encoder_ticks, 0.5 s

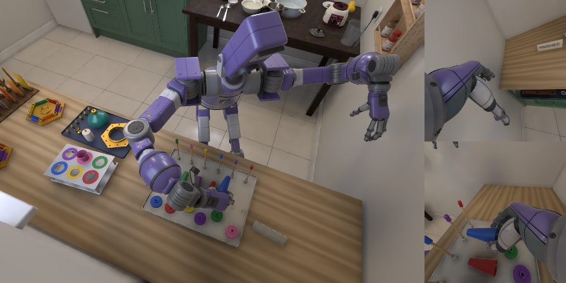R joints 125 44 -84 77 130 -75 -16, 543 -110 136, -50 26 -82, 54 84 -6, 34, tips 15 21 124, 24 69 126, 7 71 125, -10 42 56. L joints 136 91 -54 107 93 -98 16, 413 440 300, 0 0 -100, -100 0 0, 96, tips 15 12 123, 21 -106 124, 4 -106 125, -13 -107 122. Torso joints 266. Base. Camera 844 -236 944, -55 13 -83, 15 99 5
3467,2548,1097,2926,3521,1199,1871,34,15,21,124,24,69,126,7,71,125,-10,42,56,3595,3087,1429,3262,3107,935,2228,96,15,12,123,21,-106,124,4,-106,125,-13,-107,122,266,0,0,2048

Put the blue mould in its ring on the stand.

3604,2743,1056,3177,3363,1177,2110,19,16,34,122,23,63,124,6,64,123,-10,42,56,3597,3085,1431,3261,3106,931,2229,96,15,12,123,21,-106,124,4,-106,125,-13,-107,122,265,0,0,2048
